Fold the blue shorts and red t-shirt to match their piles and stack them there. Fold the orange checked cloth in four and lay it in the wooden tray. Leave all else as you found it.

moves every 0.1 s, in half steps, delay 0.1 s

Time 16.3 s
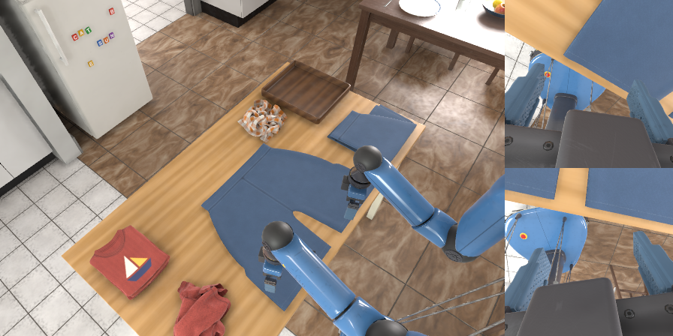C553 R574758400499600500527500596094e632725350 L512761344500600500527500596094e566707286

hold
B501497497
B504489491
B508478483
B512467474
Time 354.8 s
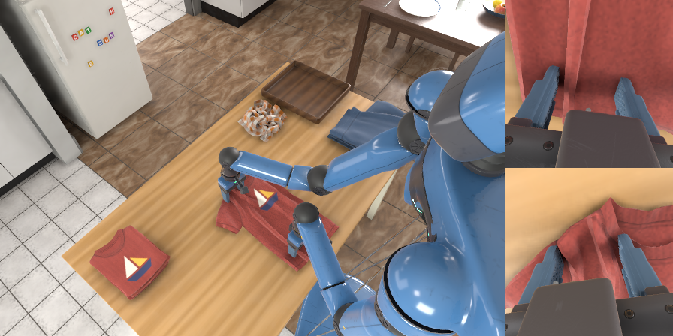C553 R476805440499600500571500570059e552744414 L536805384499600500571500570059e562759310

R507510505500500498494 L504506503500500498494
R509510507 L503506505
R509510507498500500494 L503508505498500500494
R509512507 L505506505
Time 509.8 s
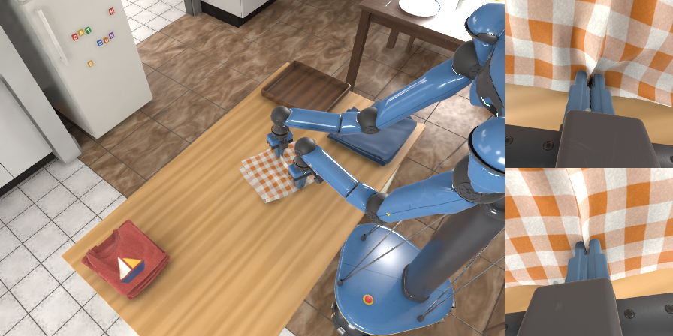C553 R522805489500600501410500456003e600741475 L541805450500600500590500544006e596751392

R502514500
hold
hold
R502512500
hold
R502514500
hold
hold
R502512500
hold
R502514500
hold
hold
R502512500
hold
R502514500
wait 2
R502512500
hold
R502514500
hold
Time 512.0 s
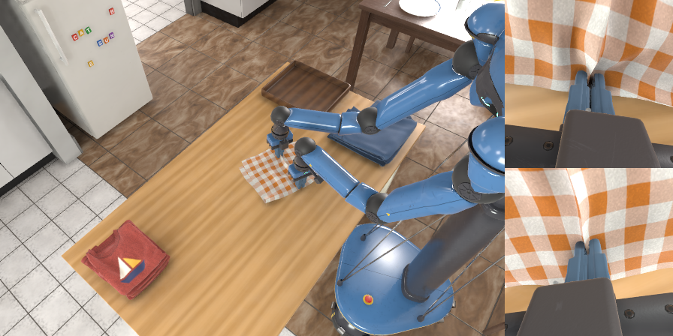C553 R522805489500600501410500456003e600741475 L541805450500600500590500544006e596751392

hold
hold
R502512500
hold
hold
R502514500
hold
hold
hold
R502512500
hold
hold
R502514500
hold
hold
L498510500
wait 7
R502512500498500500506
hold
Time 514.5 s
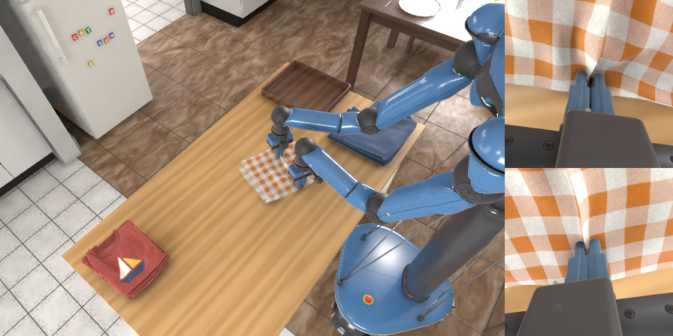C553 R522805489500600501410500456003e600741475 L541805450500600501590500544006e596751392

R502512500500500498500
hold
R502512500500500498508
hold
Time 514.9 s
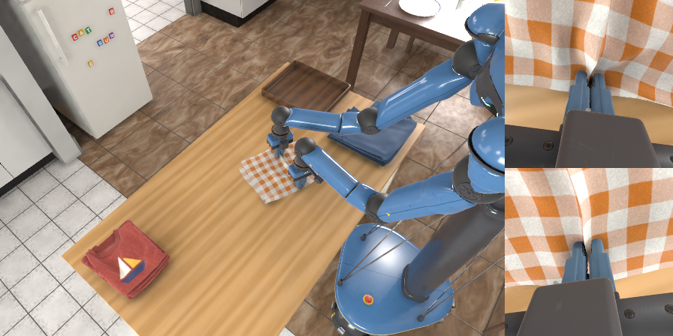C553 R522805489499600501410500456014e600741475 L541805450500600501590500544006e596751392

R502512500498500498508
hold
R502512500500500498508
hold
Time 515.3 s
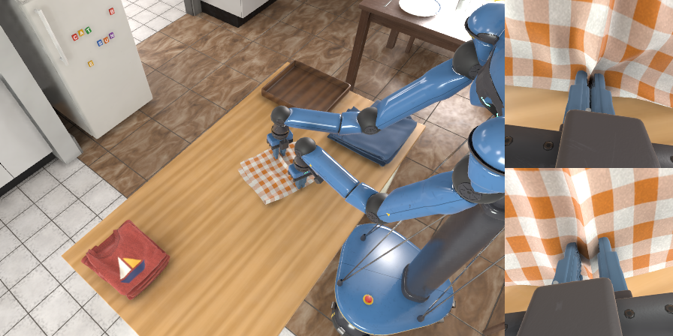C553 R522805489500600500410500456029e600741475 L541805450500600501590500544006e596751392

R502510500500500500507
hold
R500512500498500498500
hold
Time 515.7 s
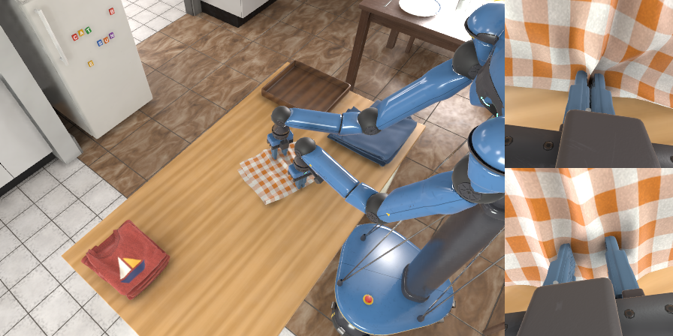C553 R522805489499600501410500456036e600741475 L541805450500600500590500544006e596751392

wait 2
R500506500 L500508500
R500498500500500498503 L500506500
R500490500 L498502500
R500484500498500500506 L500498500
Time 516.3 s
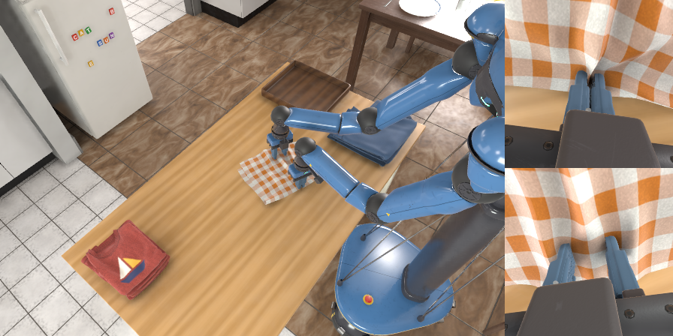C553 R522805489500600500410500456037e600741475 L541805450500600500590500544006e596751392

R500482500 L500492500500500500490
R502482500500500500506 L500488500
R502484500 L500484502
R500484500500500500506 L498480502
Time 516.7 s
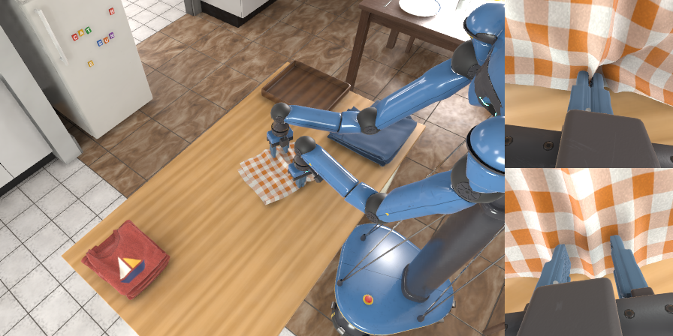C553 R522801489500600500410500456047e600741475 L541803450500600500590500544002e596751392

R500486500 L498476502
R498488500500500500507 L500474502
R500490500 L499472504
R500492500500500500504 L497472504
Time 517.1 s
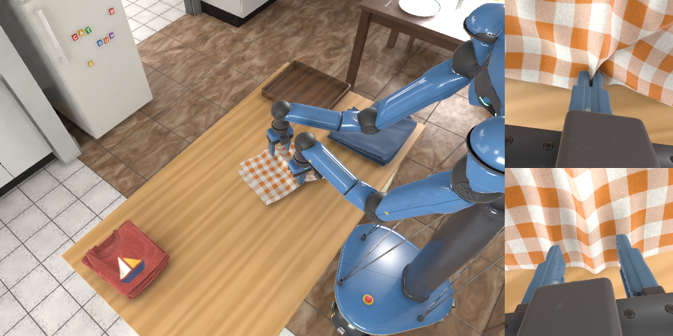C553 R522798489500600500410500456060e600741475 L541798450500600500590500544002e595751393

R502496500 L497474504
L500482502
R500498498 L500492500498500498500
L500498500
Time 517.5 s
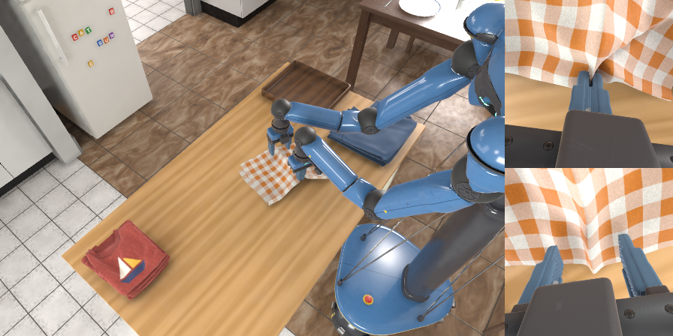C553 R522797489500600500410500456064e600741475 L540793451500600500590500544002e594750394

hold
hold
hold
R500504500 L502504500
R500508500500500500497 L502510498
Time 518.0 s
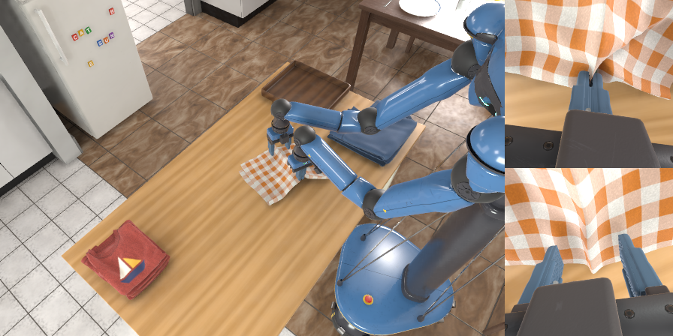C553 R522797489500600500410500456064e600741475 L540793451501600500590499544002e593749394

R500510500 L500518498502500502500
R502512500 L500522498
R502514500 L503524496
R500514500 L502522498
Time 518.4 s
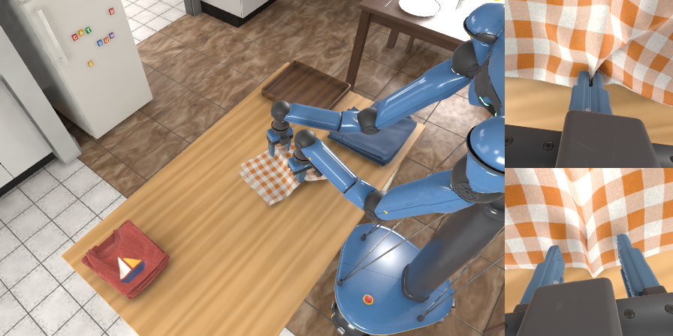C553 R522799489501600500410500456061e600741475 L540797451500600500590500544002e594750393

R500514500 L502522498
R500514500502498500497 L500522498
R500512500 L500518498
R500508500 L500514498
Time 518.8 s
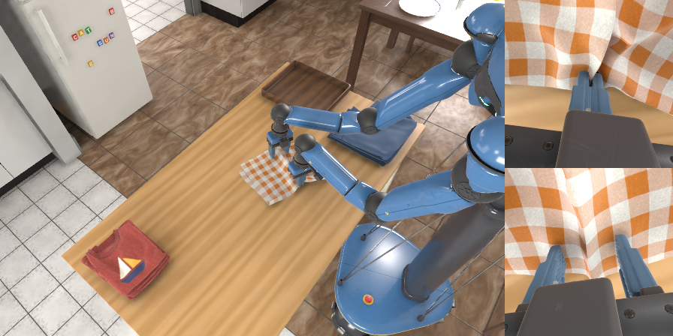C553 R522803489500600500410500455058e600741475 L540802450500600500590500544002e595751392

L503510496
hold
hold
hold
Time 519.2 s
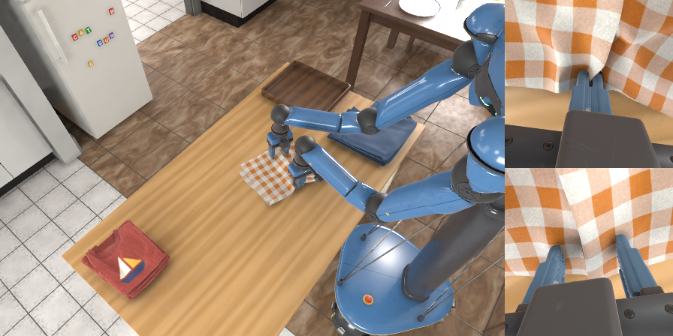C553 R522803489500600501410501455058e600741475 L541803450500600500590500544002e596751392

hold
R502502500 L500502500
R500508500
R500510500 L500502500
R500508500 L500504500
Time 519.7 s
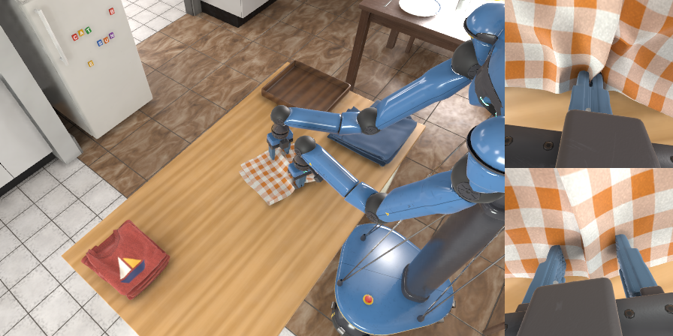C553 R522804489500600501410501455058e600741475 L541803450500600500590500544002e595751392

R500508500
R500508500 L500502500500498500510
R500510500 L500502500500498500507
hold
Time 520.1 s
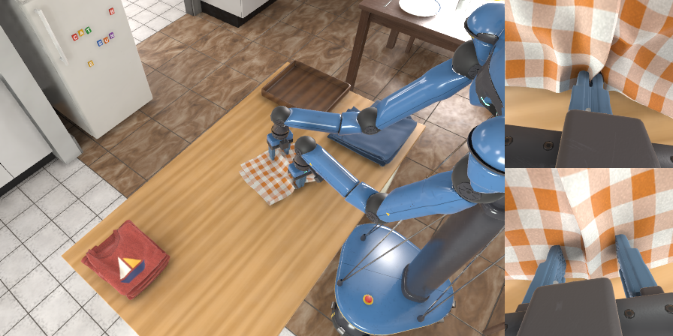C553 R522805489500600501410500455058e600741475 L541803450500600501590500544002e595751392

hold
R502508500 L498500502
L498498502
L498498502500500500509
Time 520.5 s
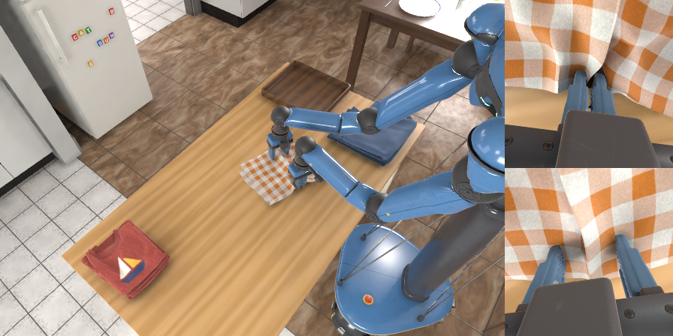C553 R522805489500600500411500455058e600741475 L541804450500600500590500544008e596751392

hold
L500504500
hold
L500504500500500500509
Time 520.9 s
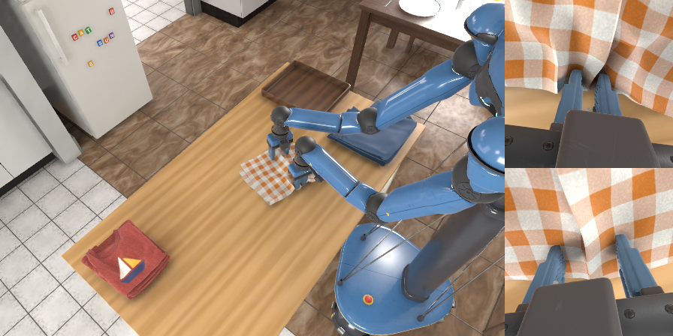C553 R522805489500600500411500455058e600741475 L541804450500600500590500544017e596751392

hold
L498502500500500500509
L498504502
R500508500500500500505 L500504502500500500509
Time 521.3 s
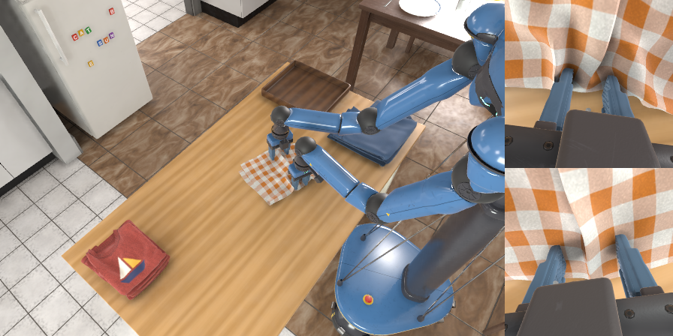C553 R522805489500600500411500455058e600741475 L541804450499600501590500544035e596751392

L500502500
hold
L498504500
hold
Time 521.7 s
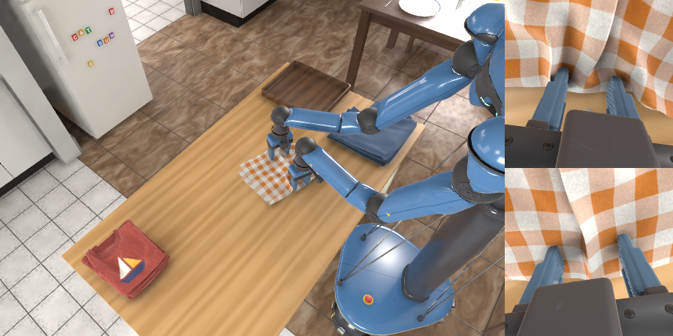C553 R522805489500600500411500455063e600741475 L541805450499600501590500544044e596751392

R502510500
R502508500500500498506 L500504500500500500509
hold
hold
